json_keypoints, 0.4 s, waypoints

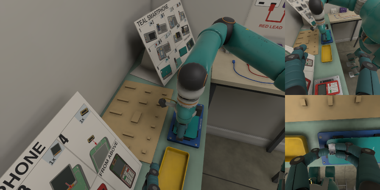R 421 -149 21, -1 0 -100, -1 -100 0, 13, tips 0 -17 130, 12 14 131, -12 14 131. L 387 122 217, -12 -85 -51, -97 20 -11, 126, tips 0 75 145, 12 -74 147, -12 -74 147. Camera 430 236 536, 23 -69 -68, -95 -30 -2
{"right": {"points": [421.3, -149.0, 141.4, 420.7, -132.3, 21.4, 420.3, -165.6, 21.4], "thumb": [0.0, -16.6, 129.8], "index": [11.5, 13.8, 131.0], "middle": [-11.5, 13.8, 131.1]}, "left": {"points": [401.6, 224.6, 277.4, 316.3, 136.8, 208.5, 458.5, 107.4, 224.9], "thumb": [0.0, 75.2, 145.4], "index": [11.5, -74.1, 146.5], "middle": [-11.5, -74.1, 146.5]}}

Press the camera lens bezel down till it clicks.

{"right": {"points": [421.1, -148.0, 144.4, 420.5, -129.5, 24.4, 420.1, -166.5, 24.4], "thumb": [0.0, -18.4, 129.8], "index": [11.5, 15.8, 131.1], "middle": [-11.5, 15.8, 131.2]}}
